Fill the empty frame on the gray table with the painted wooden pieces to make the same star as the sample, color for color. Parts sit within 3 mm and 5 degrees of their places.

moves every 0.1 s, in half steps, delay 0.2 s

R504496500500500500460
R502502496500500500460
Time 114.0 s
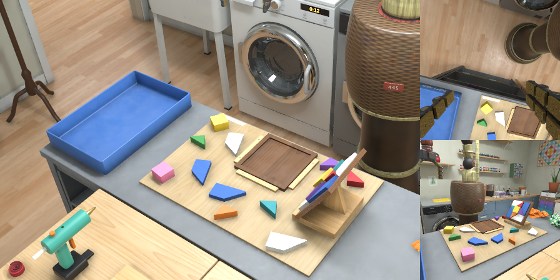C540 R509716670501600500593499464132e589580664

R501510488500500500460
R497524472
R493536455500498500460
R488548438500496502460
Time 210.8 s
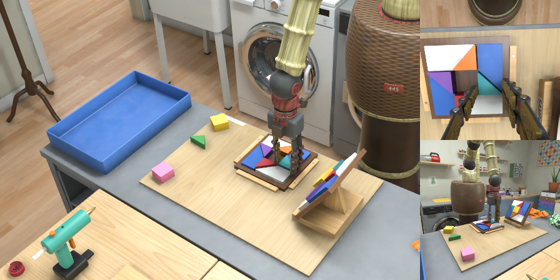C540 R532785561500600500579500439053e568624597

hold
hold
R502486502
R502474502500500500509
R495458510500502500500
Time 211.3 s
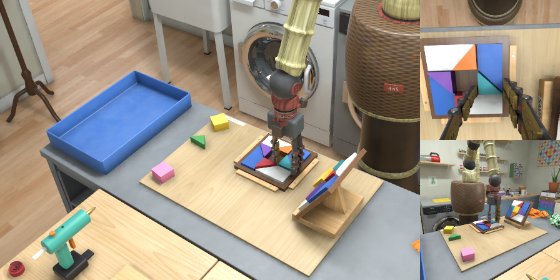C540 R532785561500600500579500439054e568624597

R486452523500506500500
R470462539500510500500
R456478556500516500500
R445492571500520500500
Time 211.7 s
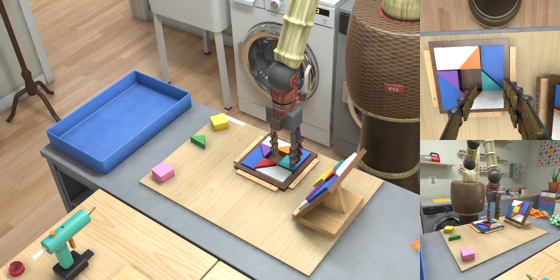C540 R530778563500600500578500437054e569618600

R434494578500522500500
R431496583500524500500
R431496583502524502500
R433496584502524502500
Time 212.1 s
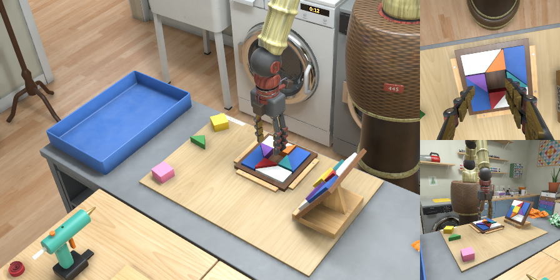C540 R519776576501600500569499428063e563617609

R433496584502524502500
R433498586502526500500
R433498584500524500500
R431496583500524502500
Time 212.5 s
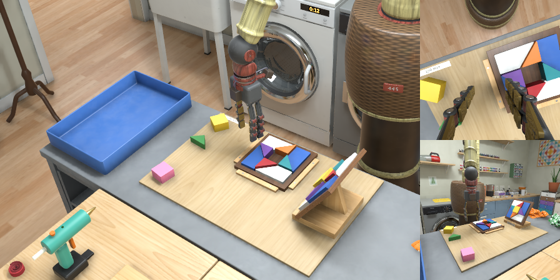C540 R504776593500600500556499417063e555618620

R435496582502524502500
R442498574502522502500
R450500561502518500500
R467504545502512500500
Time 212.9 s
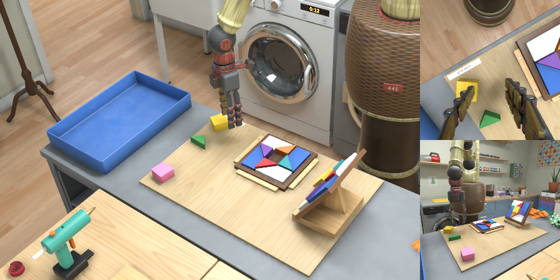C540 R490776610501600499540499408063e548621631

R479504526502508502500
R493502513500504502500
hold
hold
